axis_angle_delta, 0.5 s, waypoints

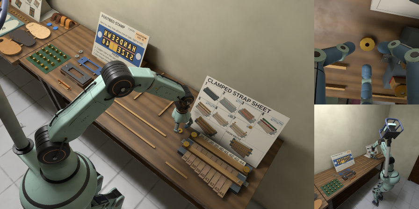R 492 -259 875, 1 -1 -100, -33 -94 0, 42, tips 0 -29 146, 25 14 147, -25 15 147. Base. Camera -120 -605 1954, 47 39 -79, 64 -77 0

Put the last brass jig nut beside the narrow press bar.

position: 0.1 -0.1 -4.0; rotation: 0.00 0.00 -1.00 10.3; gripper: 4.1; thumb: 0.0 0.0 0.0; index: 0.0 0.0 0.0; middle: 0.0 0.0 0.0
base: 0.0 0.0 0.0
